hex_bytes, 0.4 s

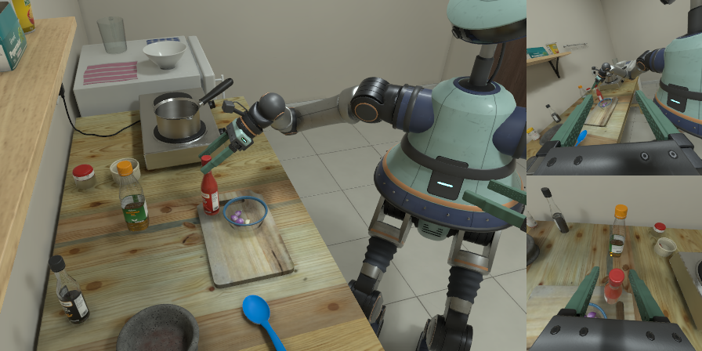R -159 618 906, -77 62 -16, -20 0 98, 55. L 377 455 569, -61 7 79, 78 21 59, 80. Camera 808, -1 59 81, 100 1 0

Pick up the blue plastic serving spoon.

9AD75268A88080F7BF351800800800800800800000
